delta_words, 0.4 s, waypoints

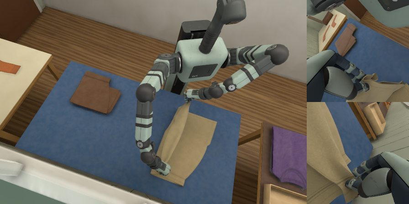R 129 1040 77, -4 99 -13, 94 -1 -34, 0, tips 16 32 104, 18 46 105, 3 39 106, -10 38 103. L 282 938 468, -1 100 0, 94 1 -34, 0, tips 9 -27 104, 18 -38 104, 3 -40 106, -11 -40 103. Base. Camera 1175, 7 91 42, 100 -7 0

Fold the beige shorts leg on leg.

R right 0t503538475i497477488m502487491r500500500 L right 0t509459477i497522486m502513491r501501500 B500500500
